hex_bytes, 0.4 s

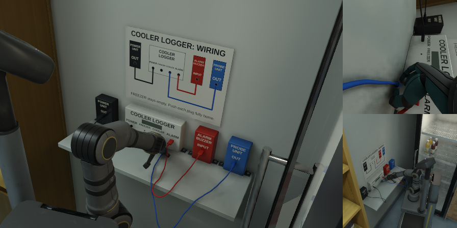R 29 743 964, 58 74 33, -49 0 87, 14, tips 14 21 91, 14 58 92, 6 36 62. Base. Camera 746, 4 51 86, 100 -7 0

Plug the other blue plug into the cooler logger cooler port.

800800800800800800D6A7F68138008007ED800800800800800800800
